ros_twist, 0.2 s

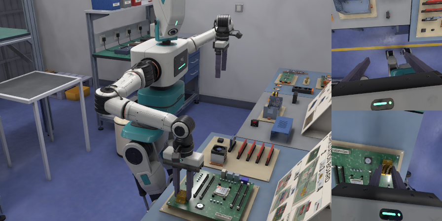R 351 -590 37, 0 -1 -100, -100 9 0, 33. L 306 165 258, 0 0 -100, 0 -100 0, 128. Base. Camera 644 -1477 756, -34 85 -40, 93 36 -2

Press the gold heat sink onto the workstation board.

right_twist: {linear: {x: 0.000, y: 0.000, z: 0.054}, angular: {x: -0.01, y: 0.01, z: 0.00}}
right_gripper: {position: 0.023}
left_twist: {linear: {x: 0.000, y: 0.000, z: 0.000}, angular: {x: 0.00, y: 0.00, z: 0.00}}
left_gripper: {position: 0.128}
cmd_vel: {linear: {x: 0.000, y: 0.000}, angular: {z: 0.00}}
